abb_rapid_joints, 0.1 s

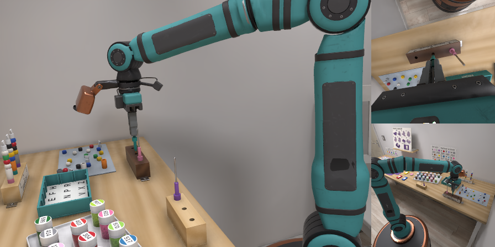R joints 59 -3 107 0 76 -40, 354 -482 119, 0 0 -100, 32 95 0, 7. Base. Camera 796 363 379, -58 -77 -25, -79 62 -6
MoveAbsJ [58.6,-2.5,106.8,0.0,75.6,-40.1], vmax, fine, tool0;
g_MoveTo 7.5;
Set_base [0.0,0.0,0.0];

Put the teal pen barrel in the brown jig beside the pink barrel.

MoveAbsJ [58.7,-2.2,108.5,0.0,73.5,-40.2], vmax, fine, tool0;
g_MoveTo 0.5;
Set_base [0.1,0.0,0.0];
